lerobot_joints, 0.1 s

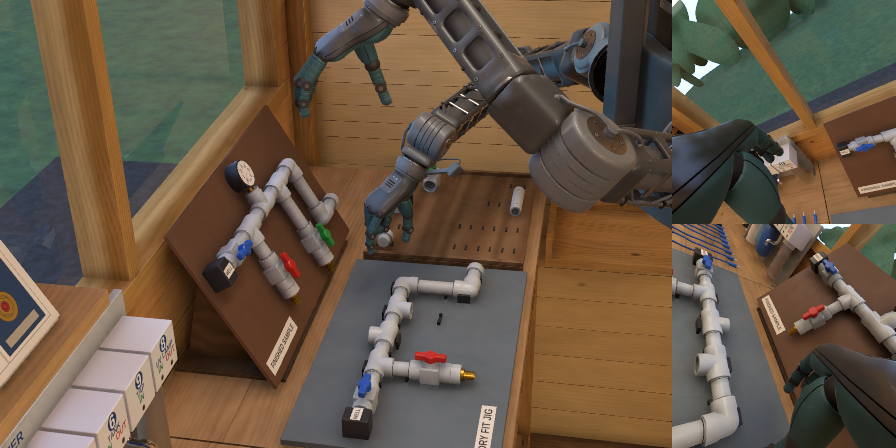R joints 30 65 -49 127 41 -60 32, 463 -219 111, 3 -6 -100, 90 43 1, 44, tips 15 6 125, 15 87 125, 6 43 74, -10 40 66. L joints 111 34 -69 88 -104 101 -129, 565 143 554, 0 0 -100, -100 0 0, 96, tips 15 12 123, 21 -106 124, 4 -106 125, -13 -107 122. Torso joints 629. Base. Camera 686 1536 1107, -6 -88 -47, -99 10 -5
{"right_j1.pos": 29.7, "right_j2.pos": 64.8, "right_j3.pos": -48.6, "right_j4.pos": 127.3, "right_j5.pos": 40.8, "right_j6.pos": -60.0, "right_j7.pos": 32.2, "right_grip.pos": 45, "right_thumb_x.pos": 15.1, "right_thumb_y.pos": 6.4, "right_thumb_z.pos": 124.8, "right_index_x.pos": 15.3, "right_index_y.pos": 86.6, "right_index_z.pos": 125.4, "right_middle_x.pos": 6.0, "right_middle_y.pos": 43.4, "right_middle_z.pos": 74.0, "right_ring_x.pos": -10.0, "right_ring_y.pos": 40.4, "right_ring_z.pos": 65.8, "left_j1.pos": 111.2, "left_j2.pos": 34.2, "left_j3.pos": -69.5, "left_j4.pos": 88.4, "left_j5.pos": -103.6, "left_j6.pos": 100.8, "left_j7.pos": -129.4, "left_grip.pos": 100, "left_thumb_x.pos": 15.1, "left_thumb_y.pos": 12.0, "left_thumb_z.pos": 123.1, "left_index_x.pos": 21.1, "left_index_y.pos": -105.6, "left_index_z.pos": 124.2, "left_middle_x.pos": 4.0, "left_middle_y.pos": -106.2, "left_middle_z.pos": 125.3, "left_ring_x.pos": -12.6, "left_ring_y.pos": -106.9, "left_ring_z.pos": 121.5, "t1.pos": 629.0, "forward.pos": 0.0, "left.pos": 0.0, "turn_left.pos": 0.0}

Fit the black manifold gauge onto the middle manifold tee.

{"right_j1.pos": 25.9, "right_j2.pos": 73.3, "right_j3.pos": -45.3, "right_j4.pos": 127.0, "right_j5.pos": 42.9, "right_j6.pos": -55.2, "right_j7.pos": 37.1, "right_grip.pos": 46, "right_thumb_x.pos": 15.1, "right_thumb_y.pos": 5.7, "right_thumb_z.pos": 124.7, "right_index_x.pos": 15.4, "right_index_y.pos": 86.7, "right_index_z.pos": 125.4, "right_middle_x.pos": 5.8, "right_middle_y.pos": 43.4, "right_middle_z.pos": 74.0, "right_ring_x.pos": -10.0, "right_ring_y.pos": 40.4, "right_ring_z.pos": 65.3, "left_j1.pos": 111.2, "left_j2.pos": 34.2, "left_j3.pos": -69.5, "left_j4.pos": 88.4, "left_j5.pos": -103.6, "left_j6.pos": 100.8, "left_j7.pos": -129.4, "left_grip.pos": 100, "left_thumb_x.pos": 15.0, "left_thumb_y.pos": 11.9, "left_thumb_z.pos": 123.1, "left_index_x.pos": 21.1, "left_index_y.pos": -105.6, "left_index_z.pos": 124.2, "left_middle_x.pos": 4.0, "left_middle_y.pos": -106.2, "left_middle_z.pos": 125.3, "left_ring_x.pos": -12.6, "left_ring_y.pos": -106.9, "left_ring_z.pos": 121.5, "t1.pos": 629.0, "forward.pos": 0.2, "left.pos": 0.2, "turn_left.pos": 0.0}
